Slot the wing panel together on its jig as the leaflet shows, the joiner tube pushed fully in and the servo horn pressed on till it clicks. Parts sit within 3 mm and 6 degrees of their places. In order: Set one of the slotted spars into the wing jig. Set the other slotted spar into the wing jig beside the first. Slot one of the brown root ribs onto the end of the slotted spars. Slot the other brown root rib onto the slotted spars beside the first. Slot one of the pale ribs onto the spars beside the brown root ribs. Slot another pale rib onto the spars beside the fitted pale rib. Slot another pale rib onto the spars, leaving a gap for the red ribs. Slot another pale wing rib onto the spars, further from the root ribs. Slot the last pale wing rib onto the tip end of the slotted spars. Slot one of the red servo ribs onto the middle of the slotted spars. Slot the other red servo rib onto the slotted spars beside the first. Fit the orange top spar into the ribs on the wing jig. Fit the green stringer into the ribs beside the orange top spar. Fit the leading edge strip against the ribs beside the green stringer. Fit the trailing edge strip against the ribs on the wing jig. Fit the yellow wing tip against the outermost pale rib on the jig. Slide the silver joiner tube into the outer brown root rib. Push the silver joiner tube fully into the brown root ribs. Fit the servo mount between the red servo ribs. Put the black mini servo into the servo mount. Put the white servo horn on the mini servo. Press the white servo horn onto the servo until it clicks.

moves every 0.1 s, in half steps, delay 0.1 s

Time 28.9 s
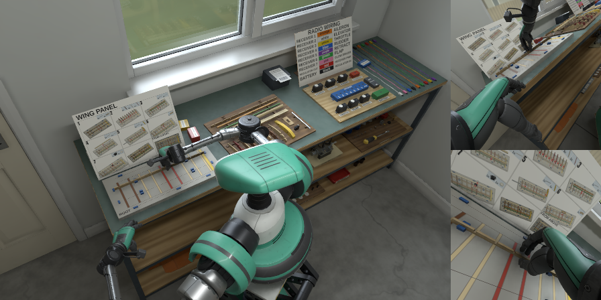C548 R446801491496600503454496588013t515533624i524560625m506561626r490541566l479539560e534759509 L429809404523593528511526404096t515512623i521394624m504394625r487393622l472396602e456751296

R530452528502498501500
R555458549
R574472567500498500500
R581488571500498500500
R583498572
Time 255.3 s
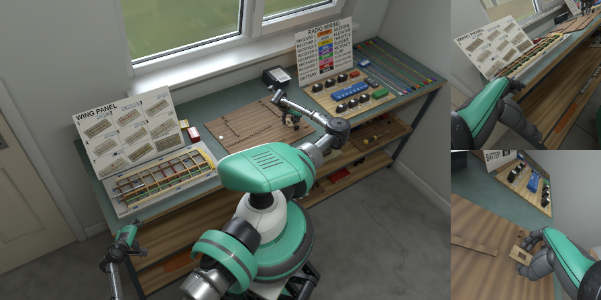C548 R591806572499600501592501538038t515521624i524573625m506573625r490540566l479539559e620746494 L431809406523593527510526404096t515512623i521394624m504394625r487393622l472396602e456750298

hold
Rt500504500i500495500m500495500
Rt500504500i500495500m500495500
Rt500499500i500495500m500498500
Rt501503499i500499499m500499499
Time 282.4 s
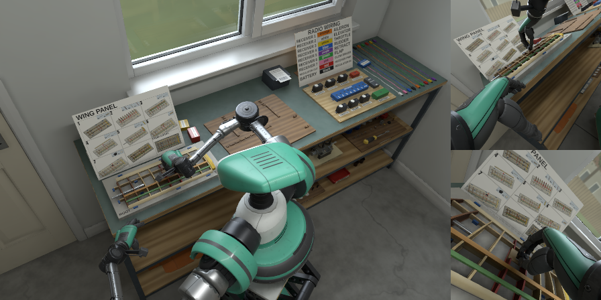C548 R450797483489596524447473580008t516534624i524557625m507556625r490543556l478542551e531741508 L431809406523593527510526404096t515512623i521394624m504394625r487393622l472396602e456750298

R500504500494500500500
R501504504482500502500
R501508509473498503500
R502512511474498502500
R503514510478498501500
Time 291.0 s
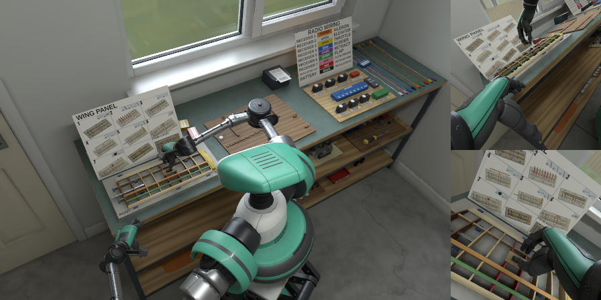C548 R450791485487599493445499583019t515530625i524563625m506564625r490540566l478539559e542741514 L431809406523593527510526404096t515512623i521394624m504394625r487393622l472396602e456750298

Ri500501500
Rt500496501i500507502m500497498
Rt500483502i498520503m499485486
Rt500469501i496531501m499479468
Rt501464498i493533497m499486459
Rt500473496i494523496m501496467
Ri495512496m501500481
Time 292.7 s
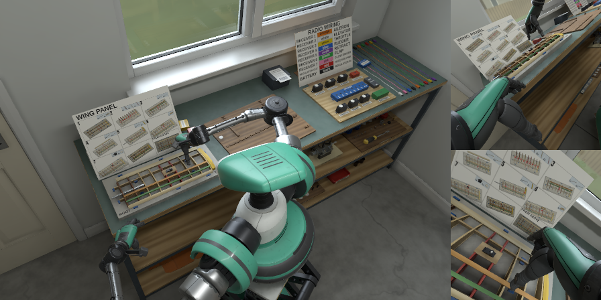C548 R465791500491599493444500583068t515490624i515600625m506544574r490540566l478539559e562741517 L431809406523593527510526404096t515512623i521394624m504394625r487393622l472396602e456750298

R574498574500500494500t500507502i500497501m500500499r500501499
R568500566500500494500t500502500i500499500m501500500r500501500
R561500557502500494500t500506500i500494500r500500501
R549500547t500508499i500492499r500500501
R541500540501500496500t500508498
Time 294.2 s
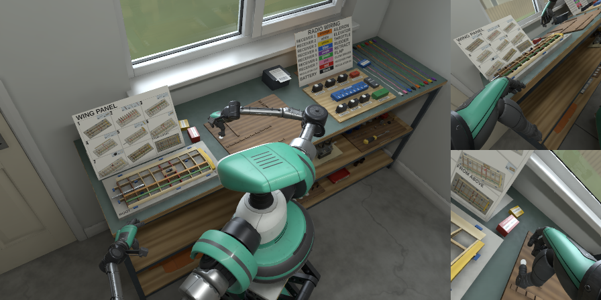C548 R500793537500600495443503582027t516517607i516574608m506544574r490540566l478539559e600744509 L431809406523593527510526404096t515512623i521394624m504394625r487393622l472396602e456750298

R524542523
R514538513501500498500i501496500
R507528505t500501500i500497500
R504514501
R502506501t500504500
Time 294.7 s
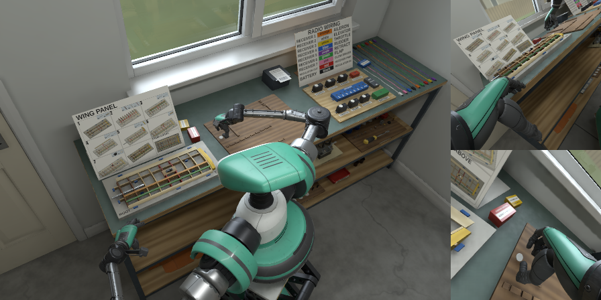C548 R505802542501600495443505582018t517523607i518568608m506544574r490540566l478539559e602744508 L431809406523593527510526404096t515512623i521394624m504394625r487393622l472396602e456750298

R500502500t500502499i500497499m500500499r500500499
Rt500501500i500499500m501500500r499500500
Rt500501499i500498499
Rt501501500i500501500m500500501
hold
Rt500500501r501500500
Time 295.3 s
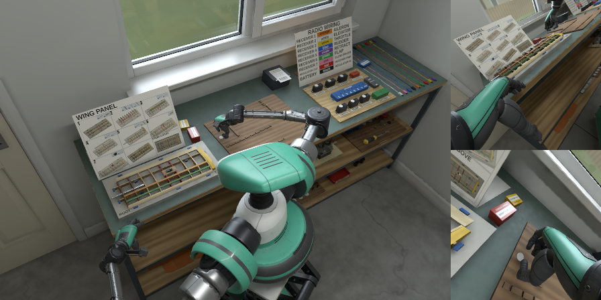C548 R505803542501600495443504582014t518527606i517566607m506544574r489540566l478539559e602744508 L431809406523593527510526404096t515512623i521394624m504394625r487393622l472396602e456750298

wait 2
R502520501
R504538501
R504540501
R502528501
R501514498
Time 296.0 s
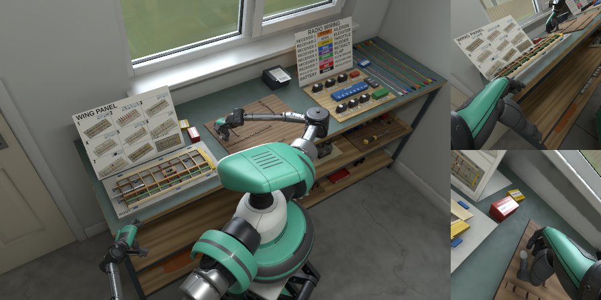C548 R505810542501600495443505582014t517527607i517567607m506544574r490540566l478539559e602745508 L431809406523593527510526404096t515512623i521394624m504394625r487393622l472396602e456750298

hold
R500500500
R500500500t500503500i500498501
Rt500505500i500496501
Ri500495500
Ri500495500
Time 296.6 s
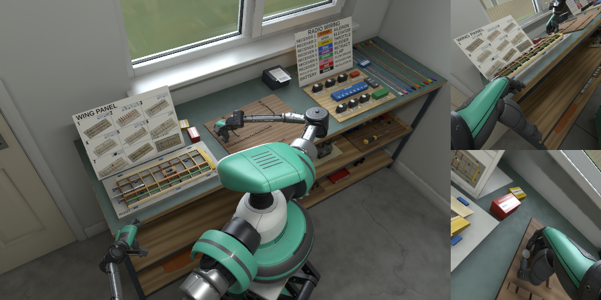C548 R505811542501600495443504582011t517529607i517565608m506543574r490540566l478539559e602745508 L431809406523593527510526404096t515512623i521394624m504394625r487393622l472396602e456750298

Rt500502500i501495500
Rt500499499i500498499m500500499
Rt501500498i501498498m500500497r500500497l501500498
hold
Rt501504499i501497499m500500497l501501497
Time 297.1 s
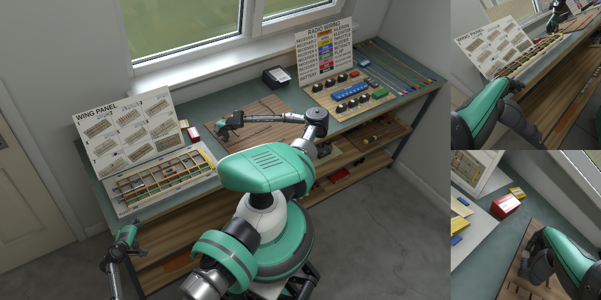C548 R505811542501600495443504582008t517530606i518561608m506543573r490540565l478539559e602745508 L431809406523593527510526404096t515512623i521394624m504394625r487393622l472396602e456750298

Ri500497500m500500497r500500497
R500496500m500500497l500500498
R500482500m500500497r499500497l500500498
R499464502m500500497r499501498
R500462500
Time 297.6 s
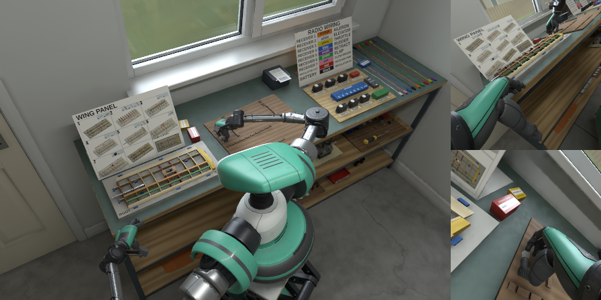C548 R505809542501600495444504582006t518531607i518560608m506544569r490540561l479540555e602745508 L431809406523593527510526404096t515512623i521394624m504394625r487393622l472396602e456750298

R500470500r500501499l500501499
R500484500
hold
hold
R492474493498500499500
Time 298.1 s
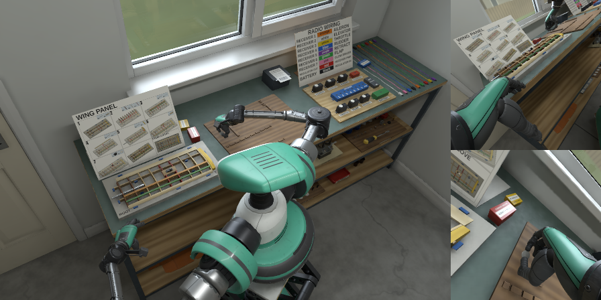C548 R505803542501600495443504582006t518531607i518560608m506544566r490541559l478541554e603744508 L431809406523593527510526404096t515512623i521394624m504394625r487393622l472396602e456750298

R479452480498502499500
R454450455496502499500
R432464434493502495500
R421480424491502495500e424488537
R417494422491502497500
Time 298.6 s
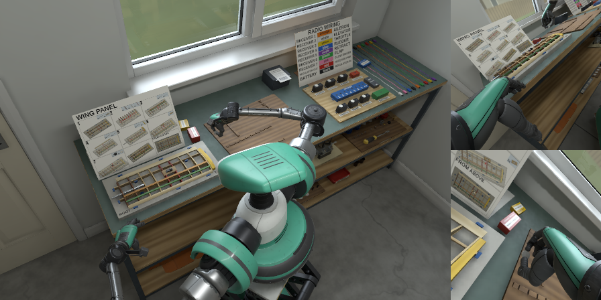C548 R497794533502600492445508583006t518531607i518560608m506544566r490541559l478541554e596744511 L431809406523593527510526404096t515512623i521394624m504394625r487393622l472396602e456750298

R417498421492502497500
R418502419491502497500
R418500419491502497500
R416500418491502497500e397488509
R418500419491502497500
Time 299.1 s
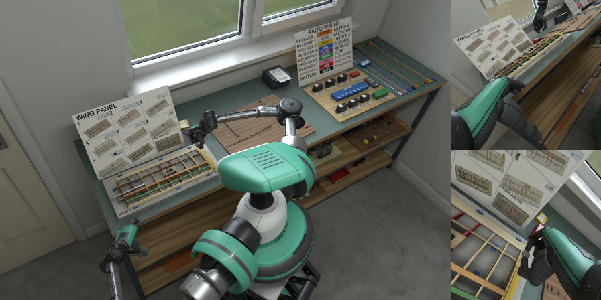C548 R476794512506599485447516583006t518531607i518560608m506544566r490541559l478541554e571742517 L431809406523593527510525404096t515512623i521394624m504394625r487393622l472396602e456750298

R417498421492502497500
R421502422492502497500
R426504428492502497500
R443508444494500498500e431498480
R464512464496500501500
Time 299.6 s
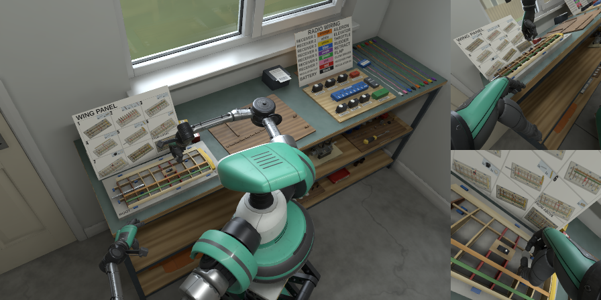C548 R455794488510597477449525583006t518531607i518560608m506544566r490541559l478541554e541741513 L431809406523593527510525404096t515512623i521394624m504394625r487393622l472396602e456750298

R482512483
R494510494
R499504497500500500500
hold
hold
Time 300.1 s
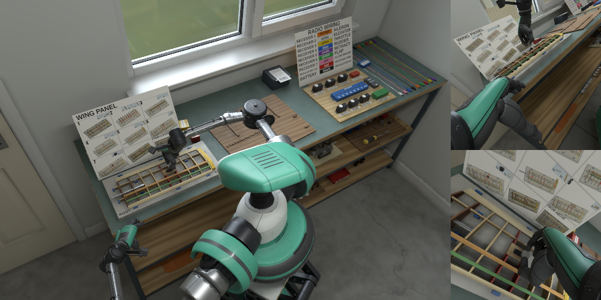C548 R451797485509597476449526582006t518531607i518560608m506544566r490541559l478541554e538741512 L431809406523593527510526404096t515512623i521394624m504394625r487393622l472396602e456750298

hold
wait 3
R498508499
R498514499
R500516500
R500510500
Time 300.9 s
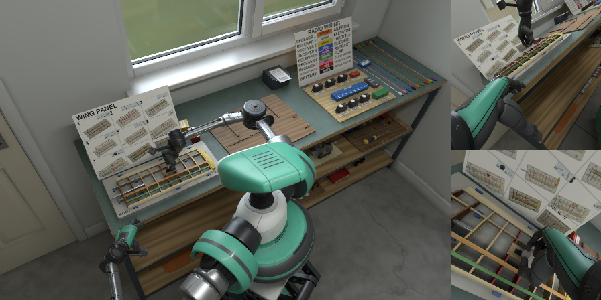C548 R451798485510597476449526582006t518531607i518560608m506544566r490541559l478541554e537742512 L431809406523593527510526404096t515512623i521394624m504394625r487393622l472396602e456750298

hold
hold
hold
hold
R500500500t499503497m500501500
hold
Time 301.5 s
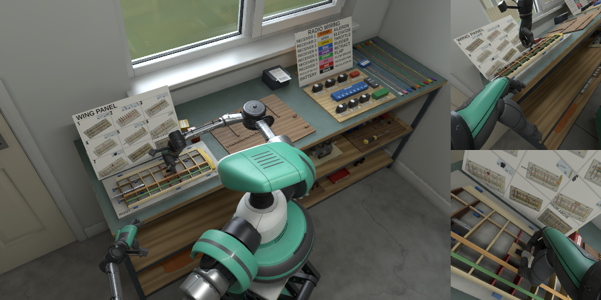C548 R451800485509597476449526582006t518531607i518560608m506544566r490541559l478541554e537742512 L431809406523593527510526404096t515512623i521394624m504394625r487393622l472396602e456750298

hold
hold
Rt500501499i500498499
Rt501500500i500499500
Rt500499500i500501500
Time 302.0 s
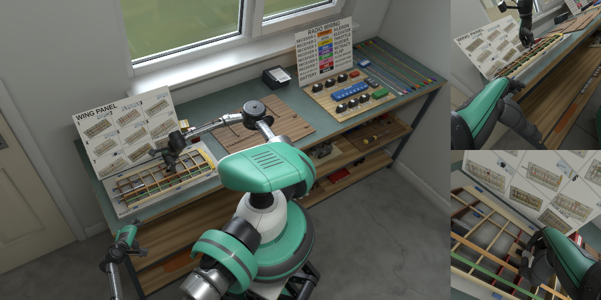C548 R451800485509597476449526582006t517532606i518561608m506544566r490541559l478541554e537743511 L431809406523593527510526404096t515512623i521394624m504394625r487393622l472396602e456750298

Rt500498500i500502500
Rt500497501i500503500
Rt500496500i500503500
Rt499495501i499506500m500499503r500500502l500499502
Rt499496499m500499505r500500503l501498503
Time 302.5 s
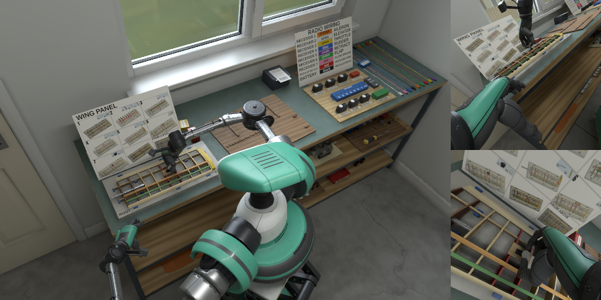C548 R451800485509597476449526582013t517527607i518566608m506544567r490541560l478541554e537743511 L431809406523593527510526404096t515512623i521394624m504394625r487393622l472396602e456750298

Rt500498499m500500506r500500504
Rm500500505l501499503
Rr500500502l500500502
Rr500500502l500500502
hold
Rl500500501
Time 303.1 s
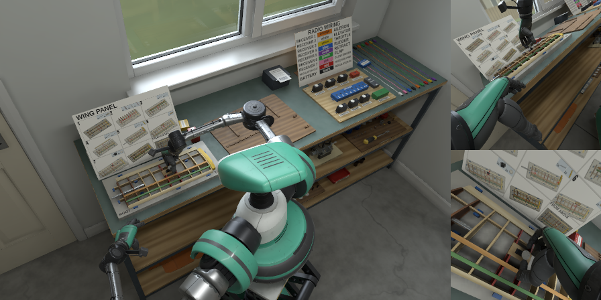C548 R451800485509597476449526582017t517525606i517569608m506543574r490541564l479539558e537743512 L431809406523593527510526404096t515512623i521394624m504394625r487393622l472396602e456750298

R503490499502500501500r500499501
R503472499506500502500
R504458495515500505500
R505456491526502511500
R506464489530502512500
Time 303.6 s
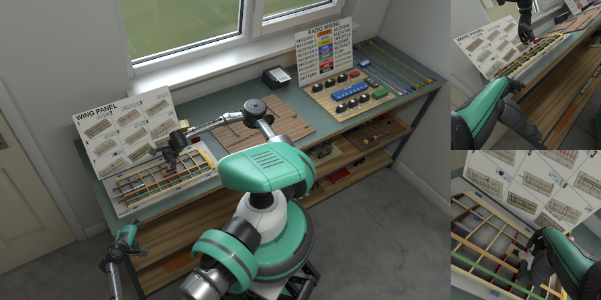C548 R451793484505599486449515585017t517525606i517569608m506543574r490540566l478539559e537739511 L431809406523593527510526404096t515512623i521394624m504394625r487393622l472396602e456750298

R503472491526500509500e491474495
R502482494517500506500e491480495
Re498494499
hold
hold
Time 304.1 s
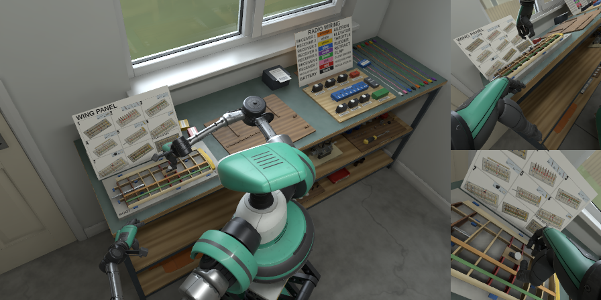C548 R452789483499600499449501586017t517525606i517569608m506543574r490540566l478539559e536736511 L431809406523593527510526404096t515512623i521394624m504394625r487393622l472396602e456750298

hold
Rt504502501i500503502m500500501
Rt525515503i499520508m499499515r500499505l500500502
Rt543534496i502548505m498528546r498509535l500499514
Rt545551482i504564491m497581545r494551554l493522540
Rt524558470i507549485m499603516r493595533l483565537
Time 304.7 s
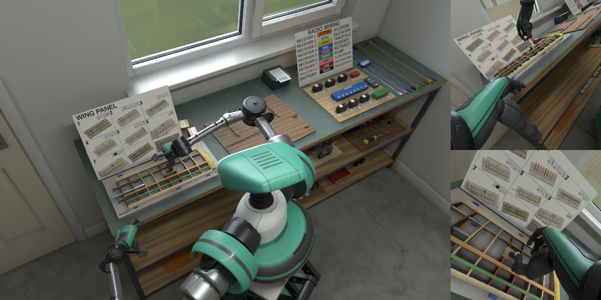C548 R452789483499600499449501586015t541537610i516590617m505544593r490538575l478538563e536736511 L431809406523593527510526404096t515512623i521394624m504394625r487393622l472396602e456750298

Rt496551468i509527483m500580487r494596498l480579514
Rt487531479m501535481r498559477l486559491
Rt491512491i503500500m500507494l496523488
Rt498494505i494477519m500480511r500496503l500503497
Rt495478513i491443529m499432515r502457521l502483509
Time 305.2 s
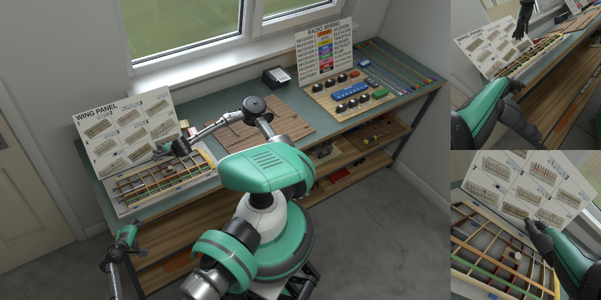C548 R452789483499600499449501586027t559603574i526641599m504647608r483643600l459616592e536736511 L431809406523593527510526404096t515512623i521394624m504394625r487393622l472396602e456750298

Rt484463513i492420522m501404483r505412505l511441507
Rt470455503i497431508m502421458r507409466l517426478
Rt471462497i500462498m502462456r506441450l514443462
Rt479475494i501484497l509478464
Rt490489496m501498493l504497485
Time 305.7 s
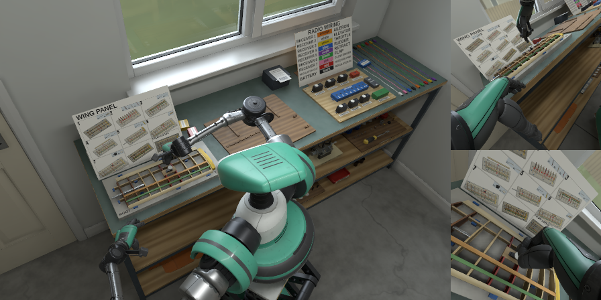C548 R452789483499600499449501586000t532556585i517555626m505545584r490542582l474541578e536736511 L431809406523593527510526404096t515512623i521394624m504394625r487393622l472396602e456750298

Rt496496498m501500495r500500494l501500494
R502508501t498498498i500497499r500501495l500501496
R501522503m500500497
R501528503
R499524502
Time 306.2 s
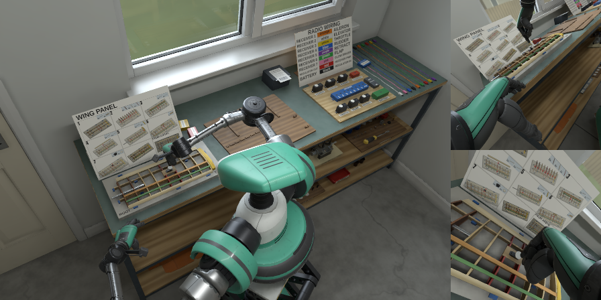C548 R452791484499600499449501586000t521544580i517548625m507544575r490540566l477539560e536737511 L431809406523593527510526404096t515512623i521394624m504394625r487393622l472396602e456750298

R500516500
R500512500
R501512498
R503516499i500499500
R503518499501500498500
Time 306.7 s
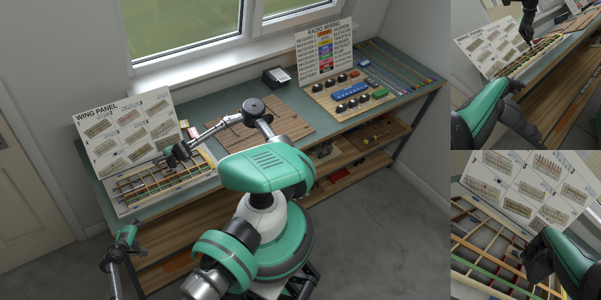C548 R452795484498600499449500586000t521544580i517546624m506543574r490541566l477539560e536739511 L431809406523593527510526404096t515512623i521394624m504394625r487393622l472396602e456750298

R503522499i500502501
R503526499
R503530499
R503534497i499505502
R503532497498500495500i499506502
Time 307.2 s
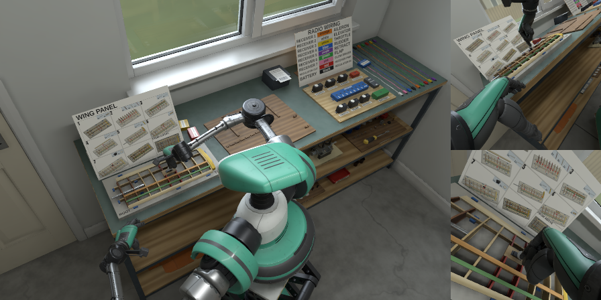C548 R451795485497600500449499586000t521544580i518544623m506543574r490541566l477539560e536740511 L431809406523593527510526404096t515512623i521394624m504394625r487393622l472396602e456750298

R501532496i498507502
R502532494i499506502
Ri498509503
R505532493i498510503
Ri499507502
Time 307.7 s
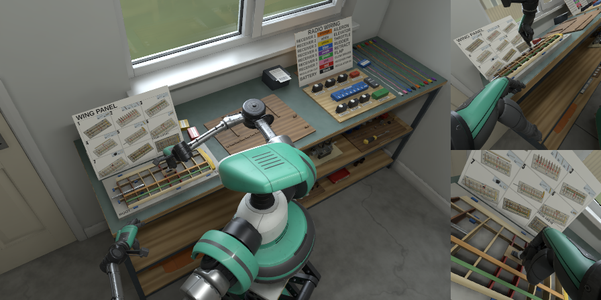C548 R451795484497600500450499586000t521543580i518544623m506543574r490541566l477539560e536740511 L431809406523593527510526404096t515512623i521394624m504394625r487393622l472396602e456750298

R505534498i498508502
hold
R503532499
R501526498
R501512496i498509503e496496499
R503500499e500492500
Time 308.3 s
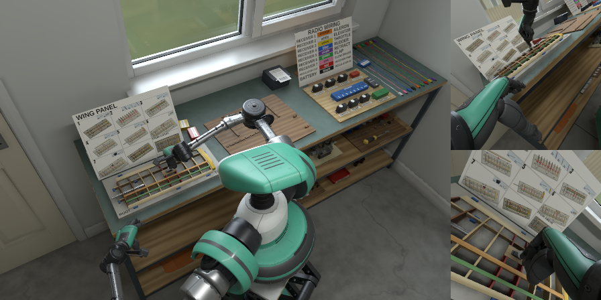C548 R452795484497600500449499586000t521543580i518545623m506543574r490541566l477539560e536740511 L431809406523593527510526404096t515512623i521394624m504394625r487393622l472396602e456750298

R503486499i498510503e502490501
R500476500e499486497
R500472500i500499500
R500476500i501494498
R502486501i501493498
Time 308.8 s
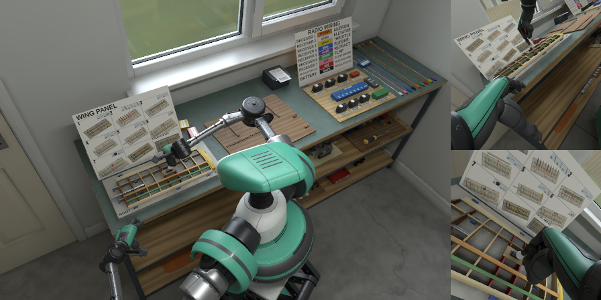C548 R452791484499600499449501586000t521544580i516555627m506543574r490541566l477539560e536737511 L431809406523593527510526404096t515512623i521394624m504394625r487393622l472396602e456750298

R500492500
Ri500498499
Ri500499500
hold
hold
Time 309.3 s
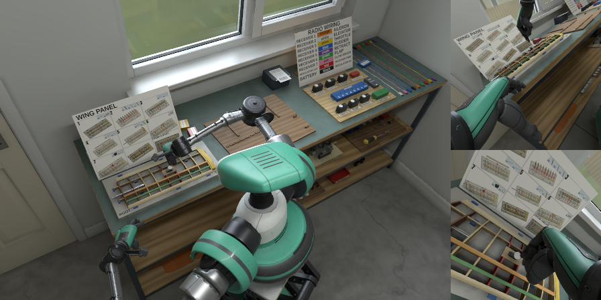C548 R452789484500600499449501586000t521544580i517548625m506543574r490541566l477539560e536736511 L431809406523593527510526404096t515512623i521394624m504394625r487393622l472396602e456750298

hold
R515480512
R535460527
R560456548
R578462561500498500500
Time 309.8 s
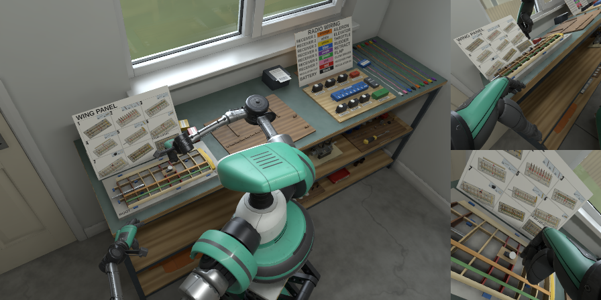C548 R456784488499600499449501586000t521544580i517548625m506543574r490541566l477539560e545735514 L431809406523593527510526404096t515512623i521394624m504394625r487393622l472396602e456750298

R588468569e612494518
R590472571501498498500
R583476567
R573480557
R551484541503498499500
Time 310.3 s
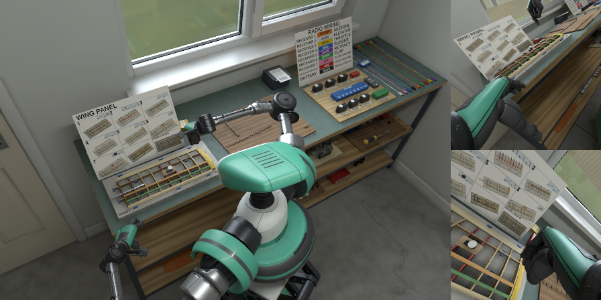C548 R478776506500600499448500585000t521544580i517548625m506543574r490541566l477539560e573736517 L431809406523593527510526404096t515512623i521394624m504394625r487393622l472396602e456750298

R532490524
R514496509
R503498503
hold
hold
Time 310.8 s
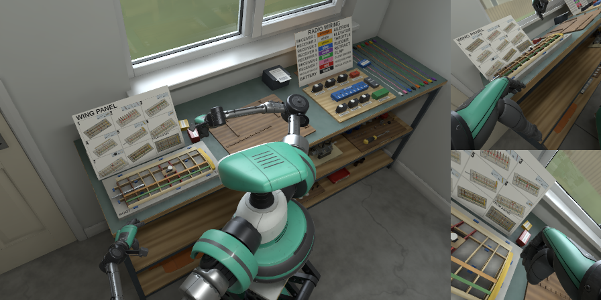C548 R484775511500600500447500585000t521544580i517548625m506543574r490541566l477539560e578736516 L431809406523593527510526404096t515512623i521394624m504394625r487393622l472396602e456750298

hold
Rt500501508i499509502m500500504r500499501
Rt498492529i499526504m499503520r500498513l501498505
Rt496468542i502546502m498524542r499507537l501500526
Rt495449534i503544499m498555545r497544554l497525546
Rt496454516i505533495m499553530r497561543l493560538
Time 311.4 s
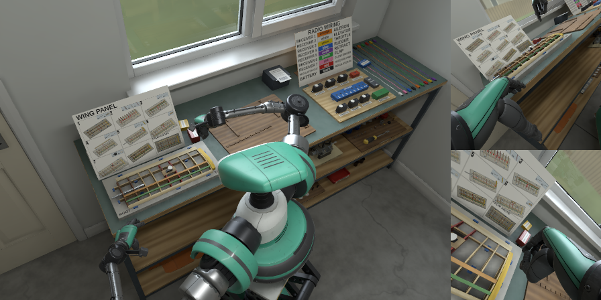C548 R484775511500600500447500585008t519537607i516572629m505546596r490538581l479536568e578736516 L431809406523593527510526404096t515512623i521394624m504394625r487393622l472396602e456750298

Rt498471502i503517496m500540510r499553519l492560518
Rt499488498m500518500r500527501l498538499
Rt500495499r500514497l501515495
hold
Rt500499500l501505498
